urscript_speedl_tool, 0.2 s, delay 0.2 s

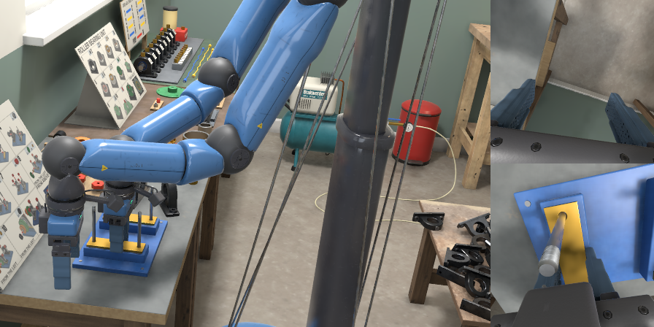R -214 793 1267, 0 100 0, 8 0 100, 35. L -269 703 1024, 0 100 0, 9 0 -100, 94. Base. Camera 832, 4 41 91, 100 -9 0

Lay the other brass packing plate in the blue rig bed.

speedl(in_tool([0.000, 0.000, 0.000, 0.00, 0.00, 0.00]), a=5) # right
rq_move(129) # right
speedl(in_tool([0.000, 0.000, 0.000, 0.00, 0.00, 0.00]), a=5) # left
rq_move(0) # left
set_base([0.000, 0.000, 0.00])
